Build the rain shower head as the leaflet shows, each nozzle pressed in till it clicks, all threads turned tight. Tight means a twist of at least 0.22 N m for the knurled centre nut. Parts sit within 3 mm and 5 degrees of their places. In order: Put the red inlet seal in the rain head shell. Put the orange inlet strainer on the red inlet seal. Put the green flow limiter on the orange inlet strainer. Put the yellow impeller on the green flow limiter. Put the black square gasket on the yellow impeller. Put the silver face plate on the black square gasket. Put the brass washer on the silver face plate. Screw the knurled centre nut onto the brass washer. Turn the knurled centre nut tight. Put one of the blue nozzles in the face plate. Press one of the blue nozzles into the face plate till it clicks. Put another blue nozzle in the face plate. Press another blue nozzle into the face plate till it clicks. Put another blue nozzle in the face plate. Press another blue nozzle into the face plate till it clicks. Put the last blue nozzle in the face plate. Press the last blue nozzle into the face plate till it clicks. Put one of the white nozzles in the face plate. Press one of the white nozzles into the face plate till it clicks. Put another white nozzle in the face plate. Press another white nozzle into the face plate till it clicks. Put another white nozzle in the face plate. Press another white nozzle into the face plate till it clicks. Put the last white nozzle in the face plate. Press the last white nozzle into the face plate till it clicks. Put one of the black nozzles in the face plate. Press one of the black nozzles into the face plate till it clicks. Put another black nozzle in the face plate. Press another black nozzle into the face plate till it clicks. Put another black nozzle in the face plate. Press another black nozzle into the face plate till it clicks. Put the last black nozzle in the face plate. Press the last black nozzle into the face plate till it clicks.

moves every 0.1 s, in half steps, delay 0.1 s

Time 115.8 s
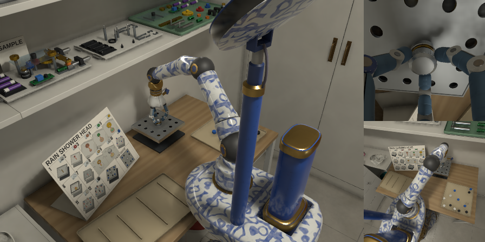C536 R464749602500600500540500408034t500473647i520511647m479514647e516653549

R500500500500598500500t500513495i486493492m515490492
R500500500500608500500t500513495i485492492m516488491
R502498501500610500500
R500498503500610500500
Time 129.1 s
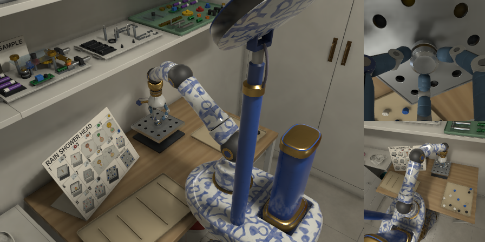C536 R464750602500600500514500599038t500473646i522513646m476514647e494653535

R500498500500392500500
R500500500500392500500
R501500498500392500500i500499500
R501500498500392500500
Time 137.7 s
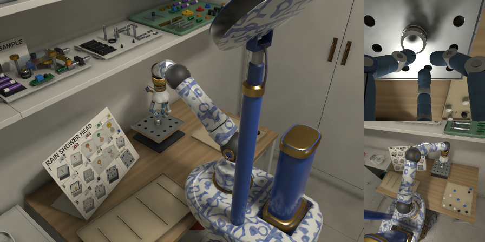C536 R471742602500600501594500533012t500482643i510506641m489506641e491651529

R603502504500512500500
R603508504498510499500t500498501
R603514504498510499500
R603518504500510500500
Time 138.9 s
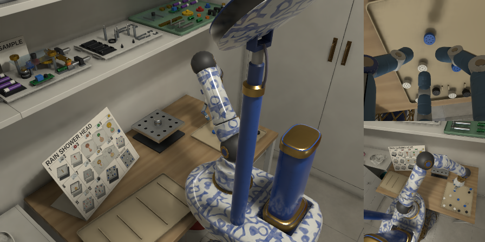C536 R538752605499600500600501509033t500476647i521512647m479512647e516643540

R599520503501510498500
R600520504501510498500
R603520504500510500500
R600520504500510500500
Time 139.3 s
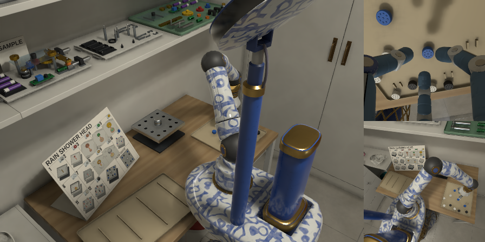C536 R560757605499600500600501502033t500476647i521512647m479512647e526646547

R592518503501510498500
R580516501501508498500
R557512501500506500500
R536506503500504500500
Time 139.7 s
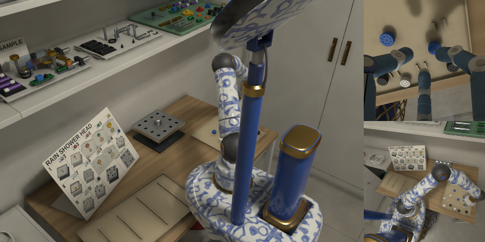C536 R579761606499600500600501495033t500476647i521512647m479512647e537651553

R516502499
hold
R500500500
hold
R500502500
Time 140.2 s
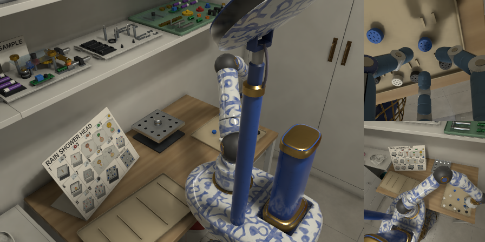C536 R582761606499600500600501494033t500476647i521512647m479512647e540652554

R499510502
R499522502
R500538503500500497500
R500548503
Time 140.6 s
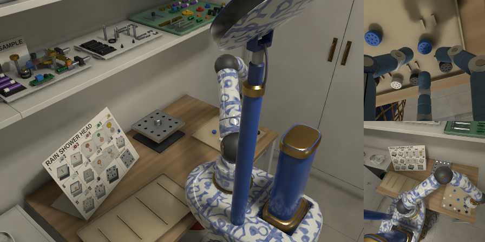C536 R582764606499600500600501494033t500476647i521512647m479512647e540654555

R499542502
R500530500t500503500i498499500m503498500
R500516500500498500500t500508500i493496500m505497500
Rt500505500i491495500
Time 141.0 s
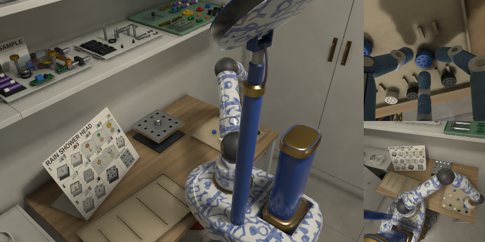C536 R582772606501600500600499494032t500476647i521512647m480512647e541659558

Rt500505500i495497500m505497500
R500500500t500501500m501499500
R500502500t500504498i496498497m505497497
Rt500507496i492495495m509494494
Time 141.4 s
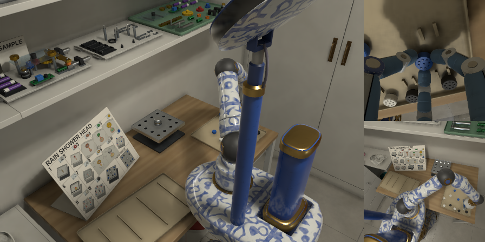C536 R582773607501600500600499495021t500481647i516509647m483510648e541659559

Rm509495495
Rm508495496
Ri493497497
Rt500506498
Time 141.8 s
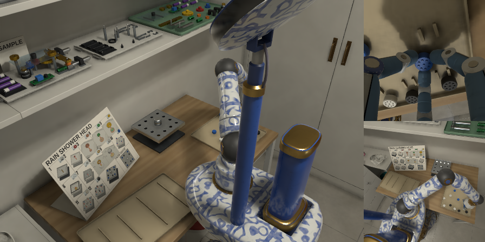C536 R582774607501600500600499495019t500482646i515508646m484509646e541659559

R500498500
R500488500
R496476499500498500500
R475466493500492500500e475474483
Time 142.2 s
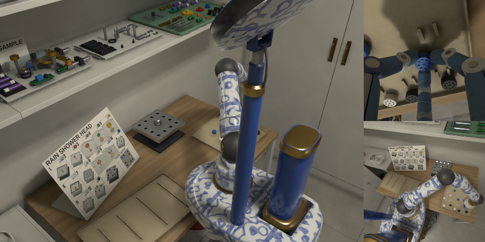C536 R582773607501600500600499495019t500482646i515508646m484509646e541659558

R450462486500486500500
R423466481500478500500
R407474476500472500500
R400480476500470500500
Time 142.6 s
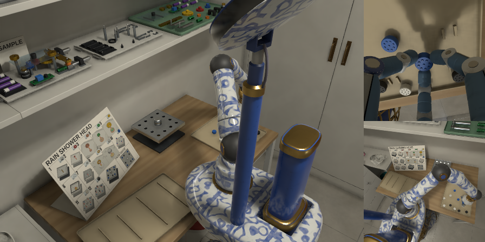C536 R572765604501600500600499505019t500482646i515508646m484509646e534651553

R400482476499470502500
R400480476499470502500
R400480476497470500500t500507497m507494497
R400480476497470500500
